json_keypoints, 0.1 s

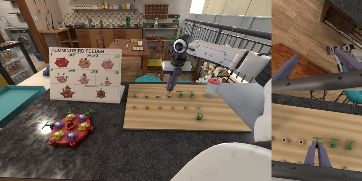R 437 -566 72, 15 -13 -98, -68 -74 -1, 11. L 352 408 278, 0 0 -100, 0 -100 0, 128. Base. Head -40 34. Camera 137 -57 437, 63 -53 -56, -65 -76 0
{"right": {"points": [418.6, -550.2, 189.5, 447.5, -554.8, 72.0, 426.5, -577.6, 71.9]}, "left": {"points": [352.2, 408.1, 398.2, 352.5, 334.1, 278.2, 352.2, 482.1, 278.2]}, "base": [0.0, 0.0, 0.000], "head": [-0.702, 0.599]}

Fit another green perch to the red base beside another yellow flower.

{"right": {"points": [427.5, -515.3, 206.2, 450.7, -527.6, 88.7, 435.5, -540.7, 88.7]}, "left": {"points": [352.2, 408.4, 398.0, 352.5, 334.3, 278.1, 352.3, 482.3, 278.0]}, "head": [-0.700, 0.599]}
